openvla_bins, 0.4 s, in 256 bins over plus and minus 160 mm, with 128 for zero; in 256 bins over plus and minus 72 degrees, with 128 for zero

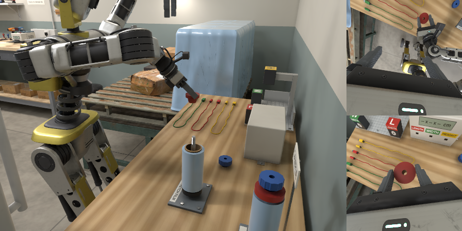R 75 -90 1040, 68 62 40, 19 38 -91, 55. L -11 -402 1033, 0 92 39, -20 38 -90, 110. Base. Camera 494, 0 -92 -39

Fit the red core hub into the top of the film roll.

123 140 36 129 153 139 90 128 128 128 128 128 128 255 128 128 128
